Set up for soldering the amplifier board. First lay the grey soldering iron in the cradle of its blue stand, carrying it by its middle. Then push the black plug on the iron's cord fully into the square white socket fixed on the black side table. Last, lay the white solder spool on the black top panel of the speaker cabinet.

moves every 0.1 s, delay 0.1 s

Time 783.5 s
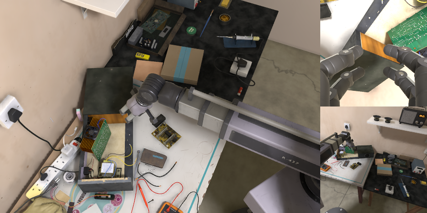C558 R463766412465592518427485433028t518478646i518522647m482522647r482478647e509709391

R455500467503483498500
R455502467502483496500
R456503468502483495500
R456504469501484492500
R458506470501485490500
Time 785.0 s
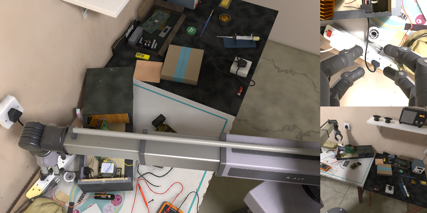C558 R399770363499600507502507400028t518478646i518522647m482522647r482478647e426709357

R493500494
hold
hold
hold
hold
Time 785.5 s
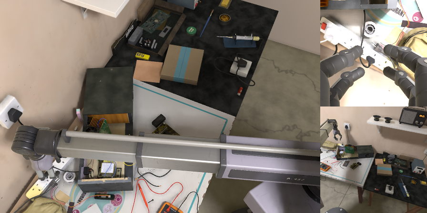C558 R397770361499600507506507400028t518478646i518522647m482522647r482478647e422709354

R500501500
R500504500
R500510500e500510501
R500517500e500517501
R500523500e499521501
R500528500e499522501
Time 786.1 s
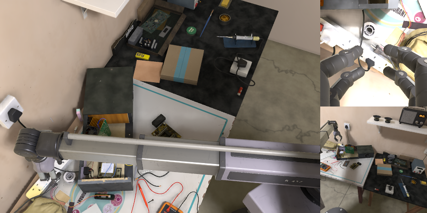C558 R397776361499600507506507400028t518478646i518522647m482522647r482478647e422713354

R500530500e499523502
R500530500e499522501
R500528500e499522501
R500528500e499521500
R500528500e499521500
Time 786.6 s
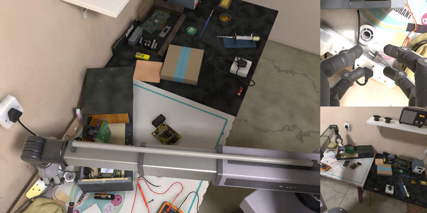C558 R397788361499600507506507400028t518478646i518522647m482522647r482478647e422726355

R500528500e499522501
R500528500e499522501
R500527500e499522500
R500524500e499522500
R500517500e499517500
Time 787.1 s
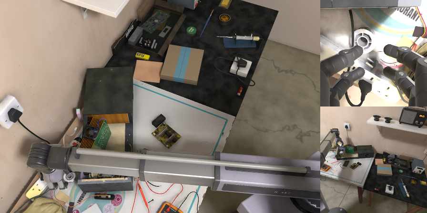C558 R397801361499600507506507400028t518478646i518522647m482522647r482478647e422738355

hold
hold
hold
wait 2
R499500500
R498500500
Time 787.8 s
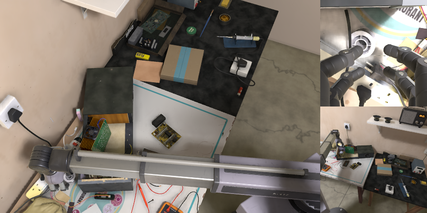C558 R397804361499600507506507400028t518478646i518522647m482522647r482478647e422742354

hold
R499500500499499500500
hold
R499500500500500500500
R500500500
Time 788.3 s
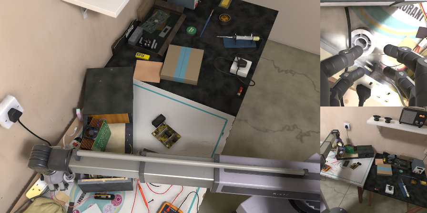C558 R396804361499600507507507400028t518478646i518522647m482522647r482478647e421742355

hold
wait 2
R500501500
R500502500
R500502500
R500503500
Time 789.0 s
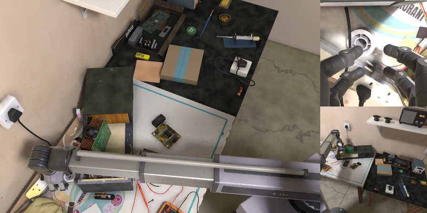C558 R396804361499600507506507400028t518478646i518522647m482522647r482478647e421743355

R500503500
R500504500
R500504500
R500504500
R500505500
